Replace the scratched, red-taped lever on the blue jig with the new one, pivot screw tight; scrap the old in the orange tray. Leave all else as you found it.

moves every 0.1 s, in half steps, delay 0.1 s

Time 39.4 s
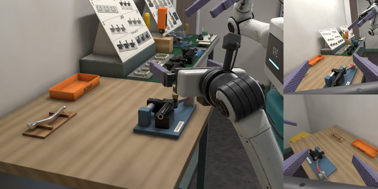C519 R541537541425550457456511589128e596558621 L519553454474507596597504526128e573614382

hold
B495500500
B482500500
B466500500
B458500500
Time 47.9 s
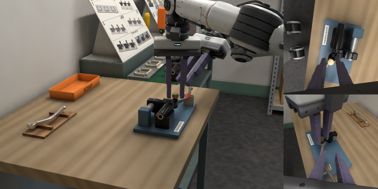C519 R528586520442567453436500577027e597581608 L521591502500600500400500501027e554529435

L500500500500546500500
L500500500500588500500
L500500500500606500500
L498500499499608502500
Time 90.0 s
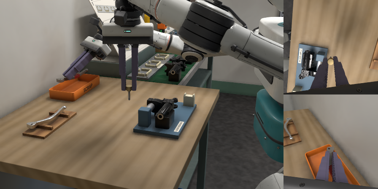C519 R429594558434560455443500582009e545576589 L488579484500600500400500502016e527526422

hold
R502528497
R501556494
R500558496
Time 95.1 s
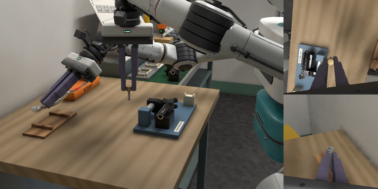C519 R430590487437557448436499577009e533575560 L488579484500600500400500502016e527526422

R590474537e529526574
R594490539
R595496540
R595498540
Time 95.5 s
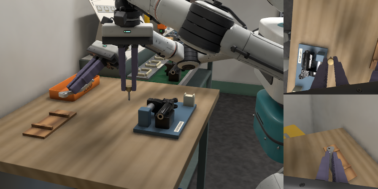C519 R448583495436556448437500577009e540580577 L488579484500600500400500502016e527526422

R595498540501500498500
R595500540
R595500540
R595498540
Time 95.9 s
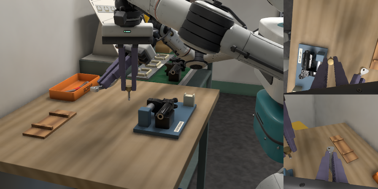C519 R469583504436557448437499578009e550583592 L488579484500600500400500502016e527526422

R595500540
R595502537
R585506534
R568510528
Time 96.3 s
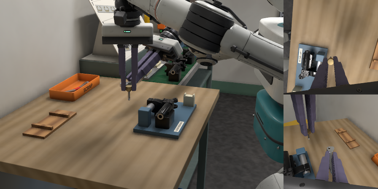C519 R490582513436557448437499578009e563584605 L488579484500600500400500502016e527526422

R537508516
R511504505
hold
R500500500
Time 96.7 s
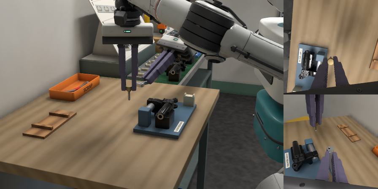C519 R500584517436557448437500577009e571583611 L488579484500600500400500502016e527526422

B499500500
B490500500
B476500500
B461500500
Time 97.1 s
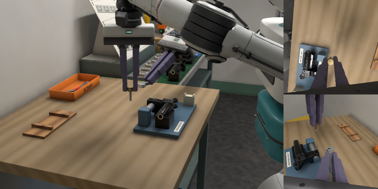C519 R502584517437557448436500577009e573583610 L490580484501600500400501502016e529526422

B453500500
R503498499 B453500500
B461500499
B475500499
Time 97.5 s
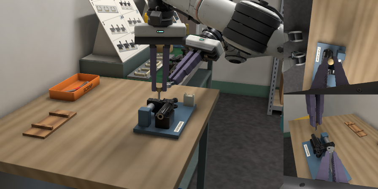C519 R523583515436557448437500577009e591583609 L511579482500600500400500502016e547526420

hold
hold
R496530495 B500500500
R498552492
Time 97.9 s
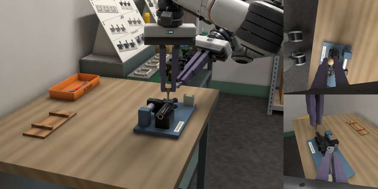C519 R526584515436557448437500577009e598583608 L514579482500600500400500502016e554526420

R501546491500500500500
R498532492
R496520491
R498510492
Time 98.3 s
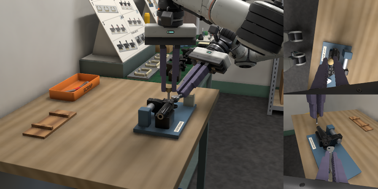C519 R526594513437557448436500577009e601587608 L515579482500600500400500502016e554526420

R497504493
R497502493
hold
R499502494
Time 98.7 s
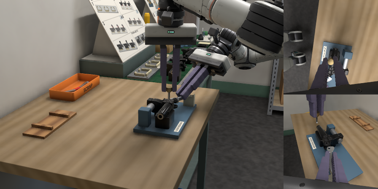C519 R526595512437558449437500578009e600588606 L515579482500600500400500502016e554526420

hold
hold
R500504493
hold
R498504496
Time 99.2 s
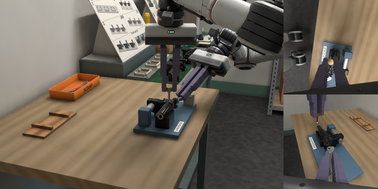C519 R526595511437557448437500577009e600589606 L515579482500600500400500502016e554526420

hold
R498502499
R498502496
hold
hold
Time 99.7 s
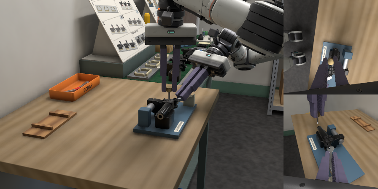C519 R525595510437557448437500577009e599589606 L515579482500600500400500502016e554526420

hold
R500502493
R498502487
R497502486
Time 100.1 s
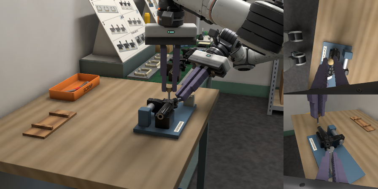C519 R525595509436557448437500577009e598590605 L515579482500600500400500502016e554526420

R496502491500500500514
hold
hold
hold
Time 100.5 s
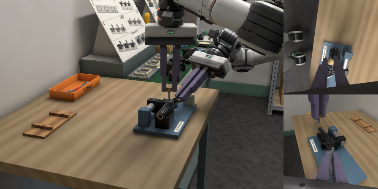C519 R525595508436557448437500577009e596590603 L515579482500600500400500502017e554526420

hold
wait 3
R500498500500500500478
hold
R500500500
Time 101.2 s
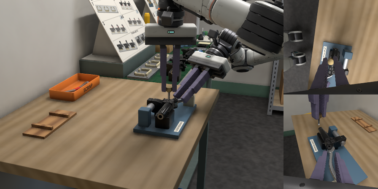C519 R525595508437557448437500577023e596590603 L515579482500600500400500502017e554526420

hold
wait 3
R502500501
R502500501500500500514
hold
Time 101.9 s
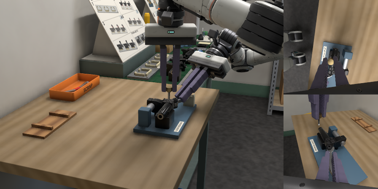C519 R525595508437557448437500577009e596590603 L515579482500600500400500502017e554526420

hold
hold
hold
hold
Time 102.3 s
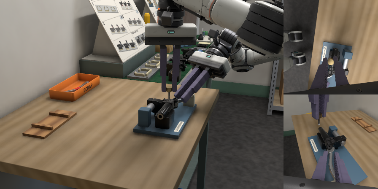C519 R525595508437557448437500577023e596590604 L515579482500600500400500502017e554526420

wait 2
R503474507
R507448516501500498540 L501500506
R512446531502500497540 L509500531
R514458546503500495540 L517502560
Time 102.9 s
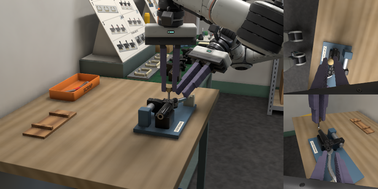C519 R526589509437558448437500577023e595587604 L515579483500600500400500502017e554526420

R520466566504500493540 L520504574
R523468577507500493540 L520506571
R523470573507498493540 L516512557
R520476559505498491540 L511518540
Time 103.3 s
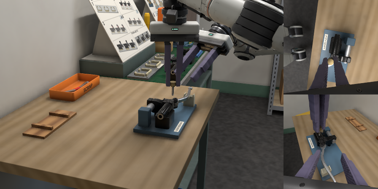C519 R530581523439562451437500578064e603579612 L519580497500600499400500502017e554526432

R510488534503500495540 L505514519
R503496511503500499524
R500500500
hold
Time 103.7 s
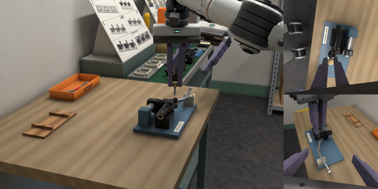C519 R533578531442566452436500577128e608574615 L521582502500600500400500502017e555527437

hold
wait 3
L501500498
hold
hold
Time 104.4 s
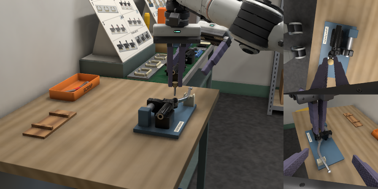C519 R533578531442566452436500577128e608574615 L521583502500600500400500502017e554527436

hold
L500510500
L502522501
L502526501
L500524500
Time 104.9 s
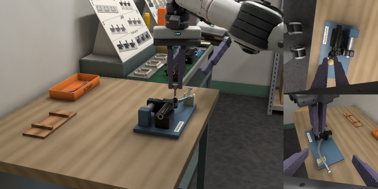C519 R533578531442566452436500577128e608574615 L521585502500600500400500502017e554528436

L500524500
L500524500
hold
L498504499
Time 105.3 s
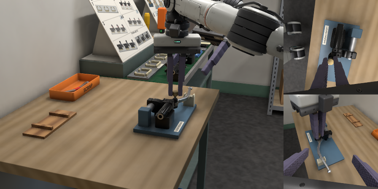C519 R533578531442566452436500577128e608574615 L521590502500600500400500502017e553530435

L498502499
hold
L498502499500506500500
L498502499500546500500
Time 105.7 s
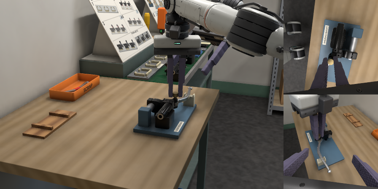C519 R533578531442566452436500577128e608574615 L521591502500600500400500502017e553531435

L498502499500588500500
L498502499500606500500
L498502499500610500500
L498502499500610500500
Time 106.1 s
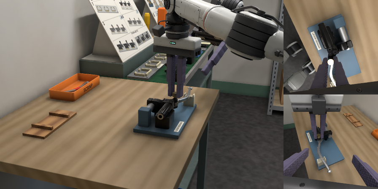C519 R533578531442566452436500577128e608574615 L521591502500600500422500563017e552532435

L498502499500608500500
L498502499500608500500
L498502499500610500500
L498502499500610500500
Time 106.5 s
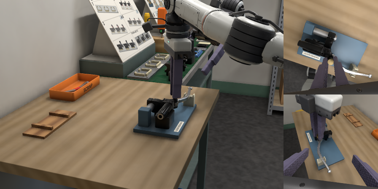C519 R533578531442566452436500577128e608574615 L521591502500600500494500600017e551535434

L498502499500608500500
L498502499500608500500
L498502499500608500500
L497502501500610500500
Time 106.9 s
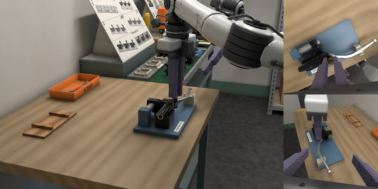C519 R533578531442566452436500577128e608574615 L521591502500600500570500571017e551537434

L497502501500610500500
L497502501500608500500
L498502499500608500500
L498502499500610500500
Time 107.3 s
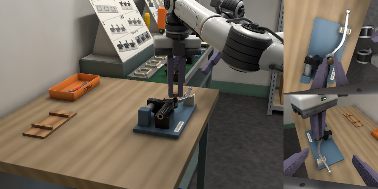C519 R533578531442566452436500577128e608574615 L521591502500600500600500496017e550539435

L498502499500610500500
L498502499500608500500
L500502500500608500500
L500502500500610500500
